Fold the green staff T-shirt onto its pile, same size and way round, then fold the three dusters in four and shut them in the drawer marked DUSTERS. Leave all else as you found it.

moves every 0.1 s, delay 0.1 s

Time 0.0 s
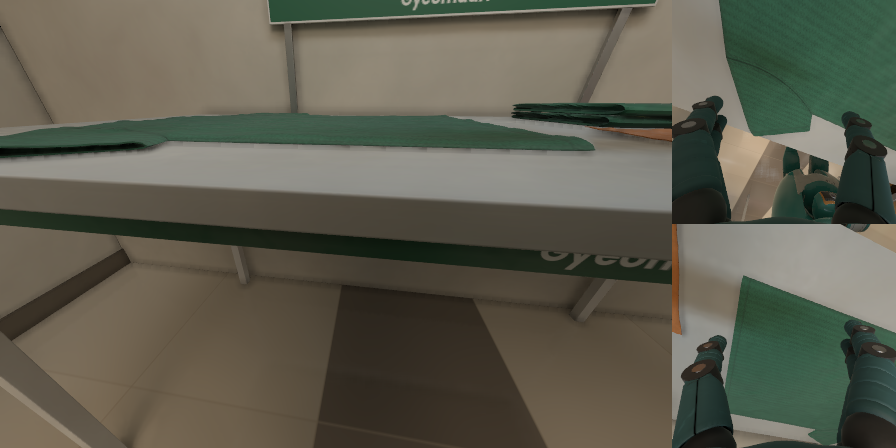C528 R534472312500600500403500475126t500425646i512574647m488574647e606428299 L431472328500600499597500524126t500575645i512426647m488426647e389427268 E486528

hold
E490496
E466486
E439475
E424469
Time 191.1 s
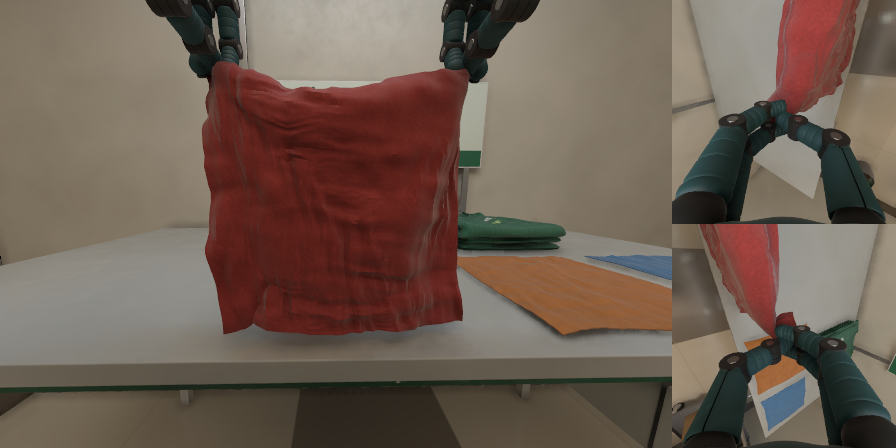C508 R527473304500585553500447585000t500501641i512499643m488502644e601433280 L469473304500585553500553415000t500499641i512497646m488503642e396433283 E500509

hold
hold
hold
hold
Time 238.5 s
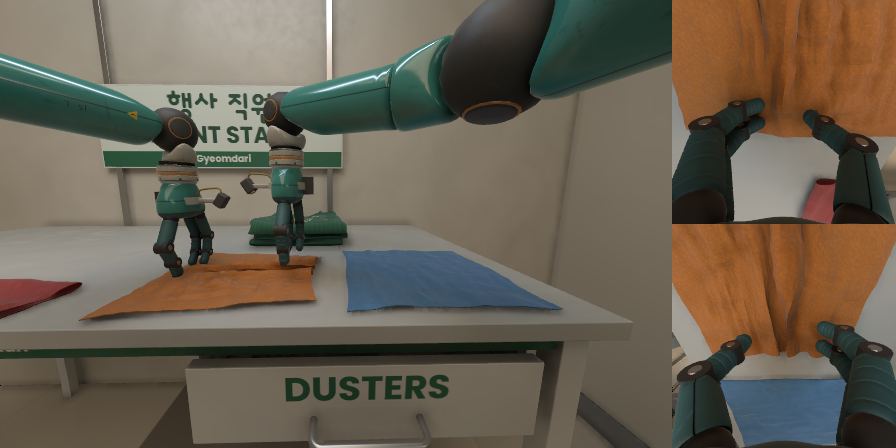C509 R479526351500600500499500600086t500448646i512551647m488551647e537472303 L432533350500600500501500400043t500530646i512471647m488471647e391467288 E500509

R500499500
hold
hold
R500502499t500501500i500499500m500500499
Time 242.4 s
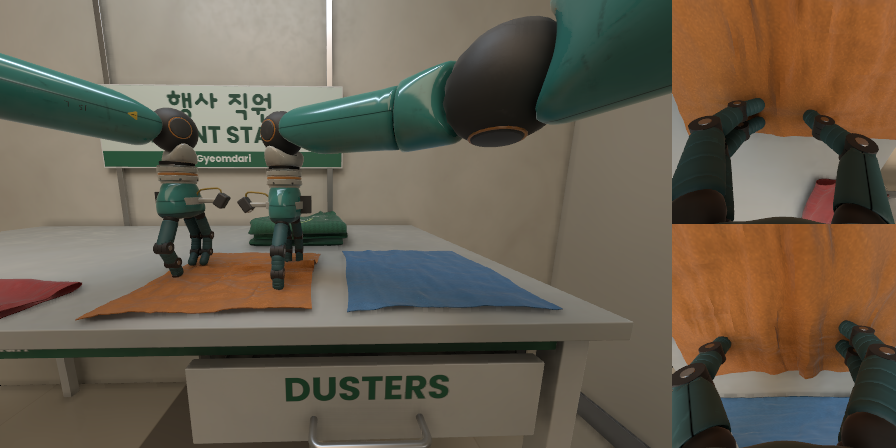C509 R478534348500600500499500600119t500431644i512566646m488567646e538477303 L432533350500600500501500400043t500530646i512471647m488471647e391467288 E500509

Rt500500501
Rt500501501
Rt500502501
Rt500498501i500504500m500503500
Rm500504500
Rt500498500i500504500m500504500
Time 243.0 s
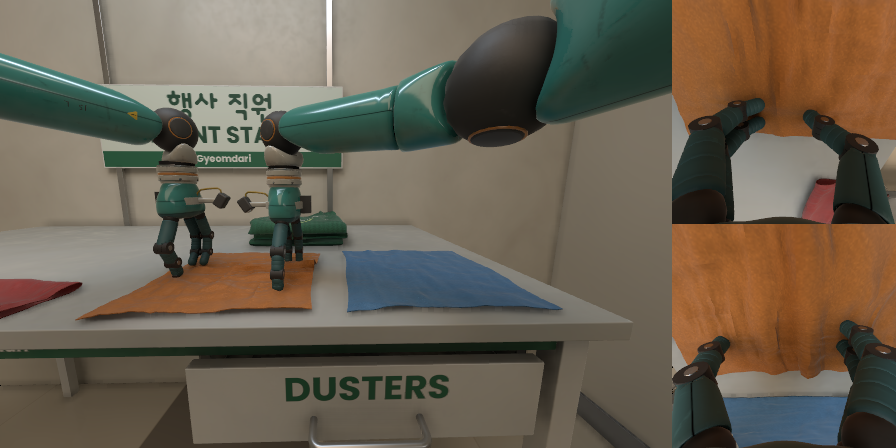C509 R478534349500600500499500600124t500429646i512570647m488570647e538477303 L432533350500600500501500400043t500530646i512471647m488471647e391467288 E500509

R500501500i500501500m500501500
Rt500497500i500503500m500502500
Rt500496500
Rm500502500
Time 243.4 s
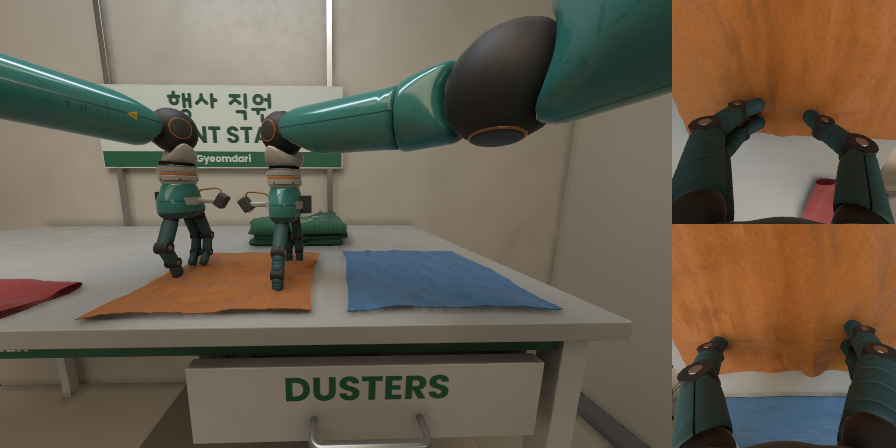C509 R478534349500600500499500600126t500425645i512574647m488574646e538477303 L432533350500600500501500400043t500530646i512471647m488471647e391467288 E500509

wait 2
Rm500499500
hold
Rt500500499
hold
R500500500t500501499 Lt500499500m500501500
R500498500t500501500 L500500500501500500500t500496499i500503499m500504499
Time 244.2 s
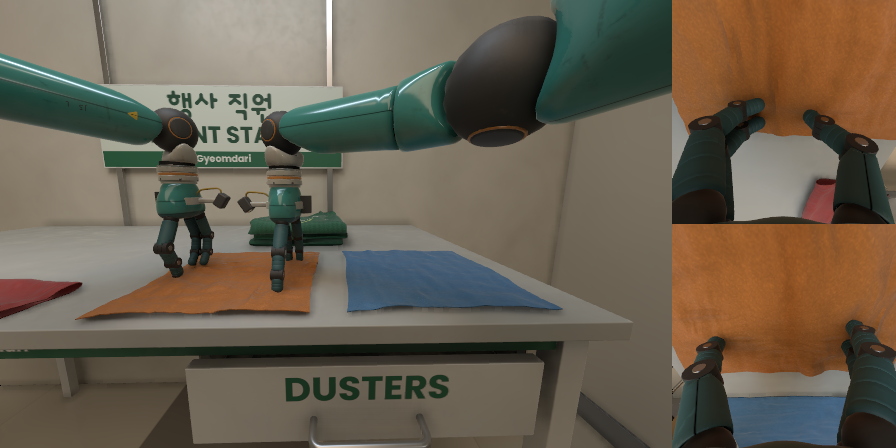C509 R478534348500600500499500600126t500424645i512575647m488574646e538477303 L432533350500600500501500400042t500530646i512471647m488471647e391467288 E500509

R500496500501500500500t500504501i500496500m500497501 Lt500498500i500502500m500502500
R500495500t500509503i500493502m500493502 L500499500501500500500t500495499i500504499m500504499
R500495501t500517505i500488504m500487504 Lt500500501i500500501m500499500
Rt500504499i500497499m500496499 Lt500501500m500499500
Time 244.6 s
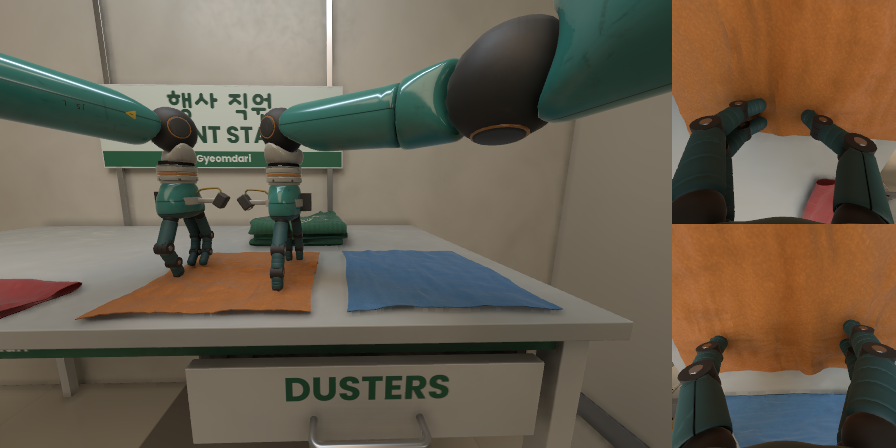C509 R479533349500600501499499600122t500430647i512570648m488570648e538476303 L432533350500600501501501400036t500527645i512474646m488474646e391467287 E500509

R501498500t500499498 L500500499
Rt500496497i500502497m500502497 L501500498
R502499500t500501499i500498499m500498499
R501499500t500504500i500496500m500495500 L501499499
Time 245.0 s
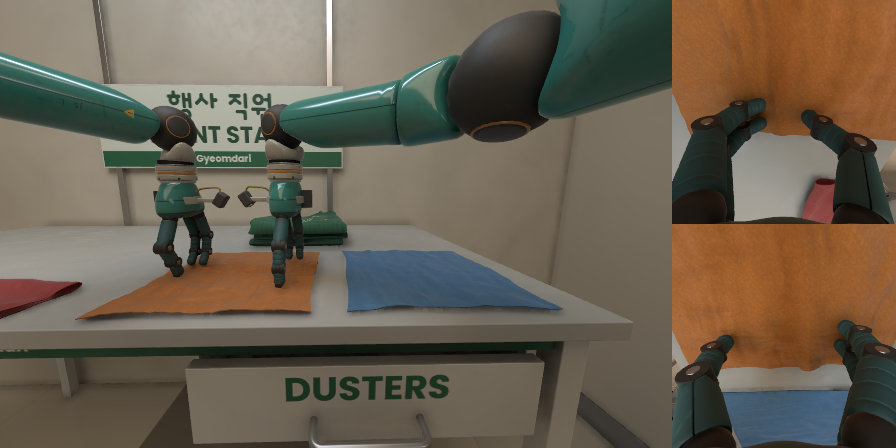C509 R479532349500600501499499600116t500433646i512567647m488566646e539476303 L432533350500600501501501400039t500528645i512472647m488473646e391467287 E500509

Rt500505500i500495500m500495500 L501499499
R501500500t500504500i500495500m500495500 L501499498
R501500500t500507500i500495500m500495500
R502500501t500507500i500495500m500495500 L500500499
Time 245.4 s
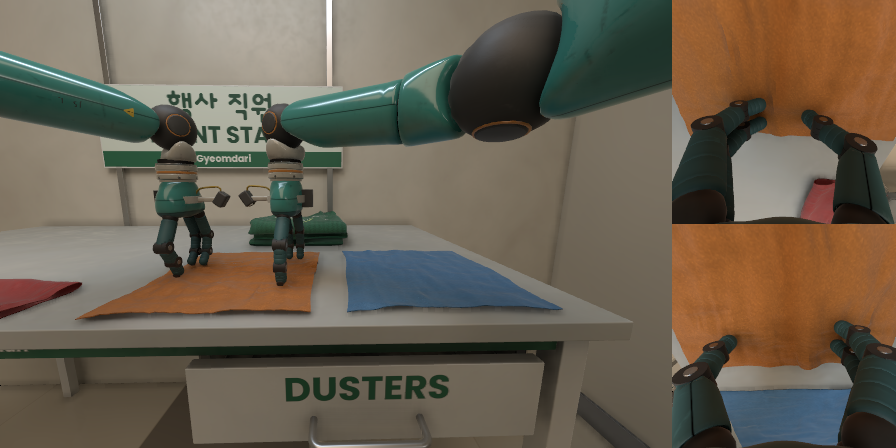C509 R479532349500600501499499600104t500439646i512561647m488560646e540476303 L432533349500600501501501400039t500528645i512472647m488473646e390467287 E500509

Rt500505500i500495500m500495500 L500500499
R501501501t500506500i500495500m500495500 L501500499
R501501500t500507500i500492500m500495500 L501500499
R501501500t500507500i500495500m500494500 L501500499
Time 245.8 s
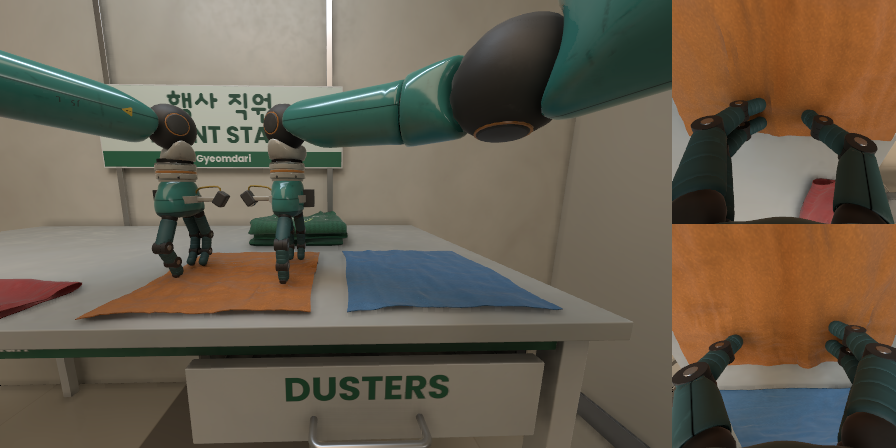C509 R480532349500600501499499600091t500446646i512555647m488554646e540476303 L432533349500600501501501400039t500528645i512472647m488473646e390467287 E500509

Rt500507500i500495500m500494500 L501499498
R501500501t500505500i500495500m500494500
R502500501t500506500i500491500m500494500
Rt500505500i500495500m500495500 L500500499
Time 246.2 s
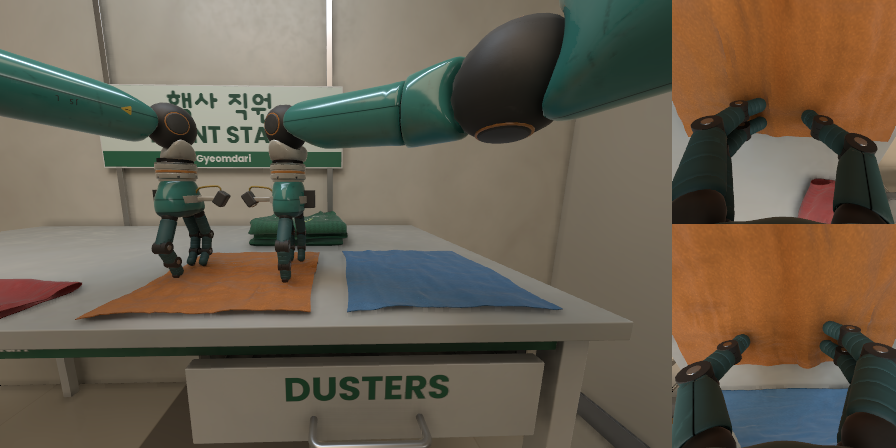C509 R480532349500600501499499600077t500454646i512548647m488547646e540476303 L433532348500600501501501400039t500528645i512472647m488473646e390467287 E500509

R501501500t500506500i500495500m500495500 L501500498
R501501500t500505500i500495500m500495500
Ri500491500m500495500 L501501499
R501500500t500505500i500495500m500495500
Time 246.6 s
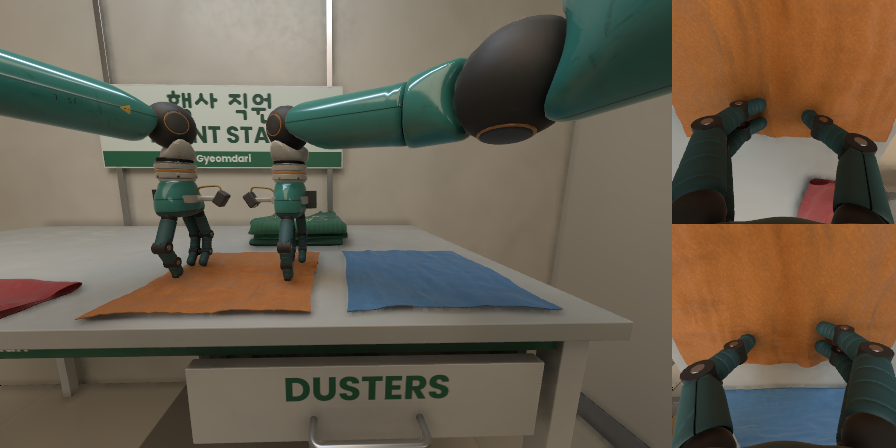C509 R481532349500600501499499600064t500460646i512541647m488541646e541477303 L433532347500600501501501400039t500528645i512472647m488473646e390467287 E500509

R501500500t500505500i500495500m500491500 L500501499
R502500501t500505500i500495500m500495500 L501501498
Rt500505500i500495500m500495500
Ri500495500m500496500
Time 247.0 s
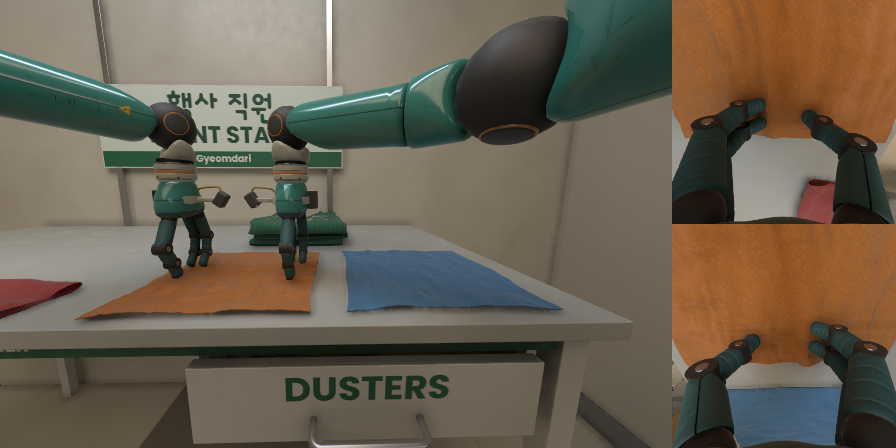C509 R482532350500600501499499600051t500466646i512534647m488534646e541477304 L434533347500600501501501400039t500528645i512472647m488473646e390467286 E500509

R500501500t500506499i500496500m500495500
Rt500515496i500489498m500489498
Rt500501500i500499500m500499500
Rt500509498i500492499m500493499
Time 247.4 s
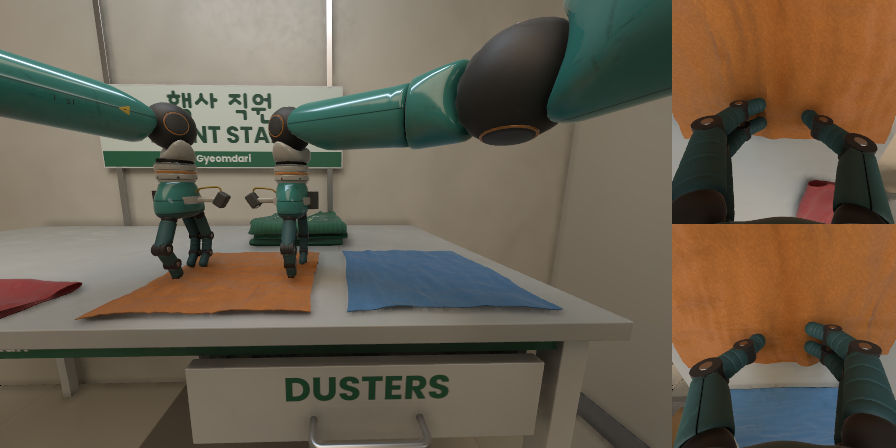C509 R482532350500600501499499600034t500476644i512527646m488527646e541477304 L433533347500600501501501400039t500528645i512472647m488473646e390467286 E500509

Rt500495502i500501501m500501501
Rm500500501
hold
Ri500501500
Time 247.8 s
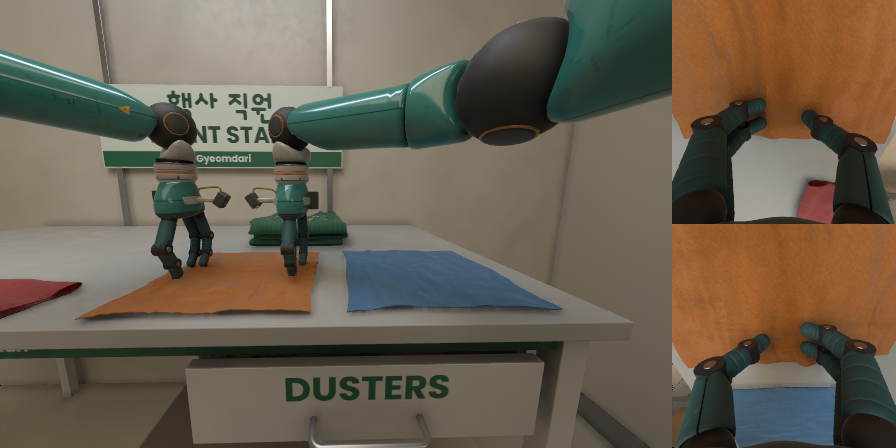C509 R482532350500600501499499600036t500473645i512527647m488527647e541477304 L433533347500600501501501400039t500528645i512472647m488473646e390467286 E500509

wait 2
R500501500 L500501500
R500502500 L500502500
R500503500 L500503500
L500503500
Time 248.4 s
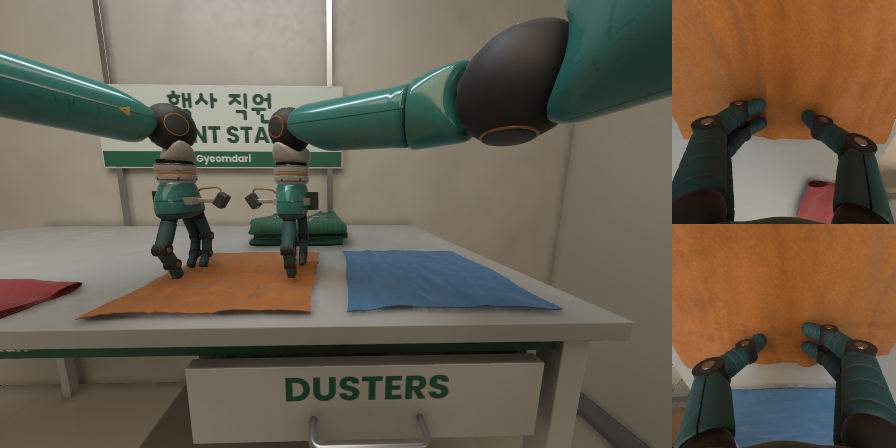C509 R482533350500600501499499600038t500472646i512527647m488527647e541477303 L434533347500600501501501400039t500528645i512472647m488473646e390467286 E500509

R500502500 L500503500
R500503500 L500503500
R500503500 L500503500
R500502500 L500502500
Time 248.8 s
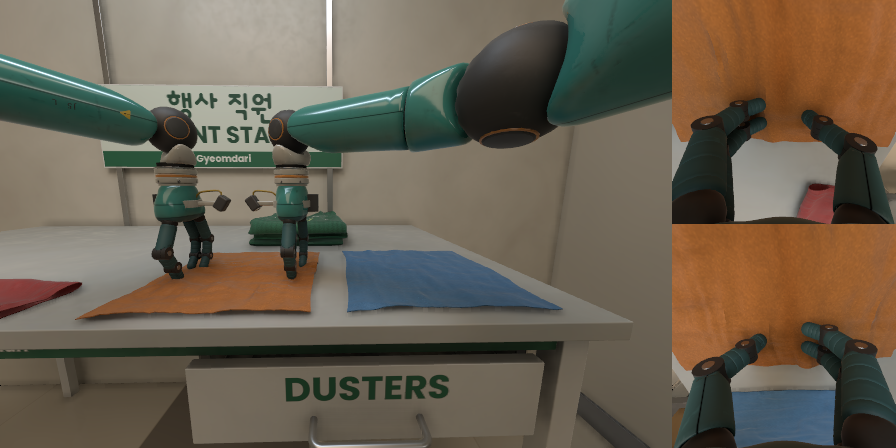C509 R481534350500600501499499600038t500472646i512527647m488527647e541477303 L434535347500600501501501400039t500528645i512472647m488473646e390468287 E500509

R500503500 L500502500
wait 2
Rt500502500i500498500m500498500 Lt500498500i500503499m500502500
Rt500507498i500495499m500495499 Lt500492498i500508498m500507499
Rt500511497i500492498m500492498 Lt500486496i500512496m500511497
Ri500493498m500492498 Lt500486496i500511497m500511497
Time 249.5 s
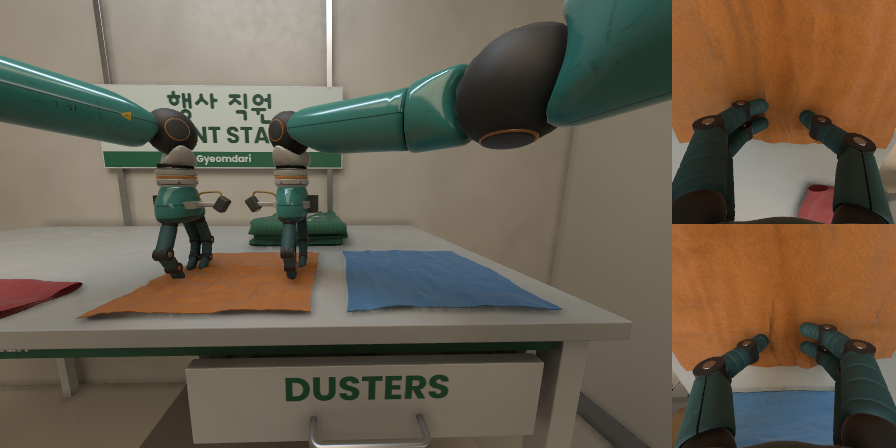C509 R481534350500600501499499600025t500480643i512522645m488522645e541478304 L433535347500600501501501400021t500518643i512481644m488480645e390468287 E500509

Rt500504499i500496499m500495499 Lt500493499i500506499m500506499
Rt500500501i500499501m500498501 Lt500500501i500502501m500502501
Rm500500501 Li500499501m500499501
Rt500497502i500502501m500502501 Lt500505502i500496501m500496501
Rt500494502i500504501m500504501 Lt500508503i500493502m500494502
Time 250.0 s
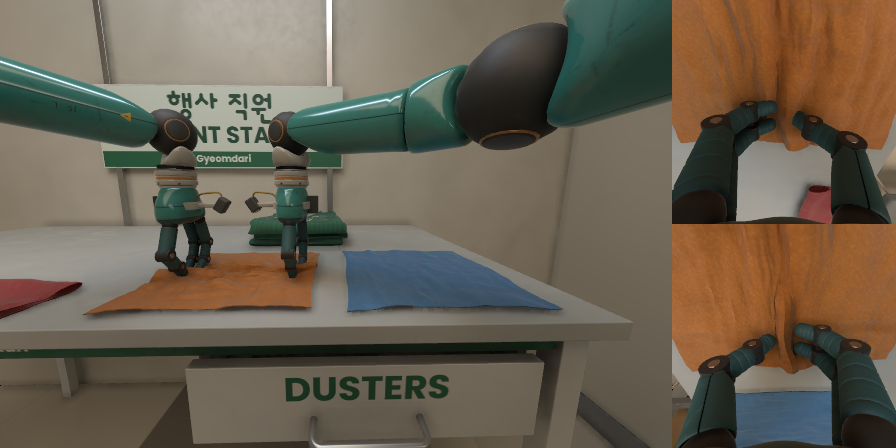C509 R481534350500600501499499600020t500482644i512519646m488519645e541478303 L434535347500600501501501400015t500516643i512484645m488484645e390468287 E500509

Rt500494502m500505501 Lt500508503i500493502m500493502
Rt500493502i500504501 Lt500508502
Rt500494501i500503501m500504501 Lt500506501
Rt500497501i500500501m500500501 Lt500503501i500501500m500501500
